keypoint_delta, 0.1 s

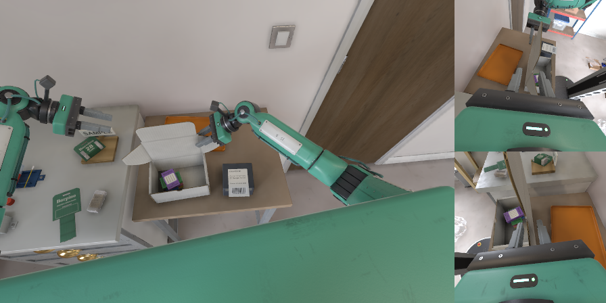R -101 640 456, -81 58 -11, -17 -6 98, 29. L -364 508 424, 83 53 15, 18 0 -98, 36. Base. Head -11 57. Camera 837, 0 84 54, 100 0 0

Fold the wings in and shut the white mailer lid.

R532477505501500492498500508 L500500500 B500500500 E500500
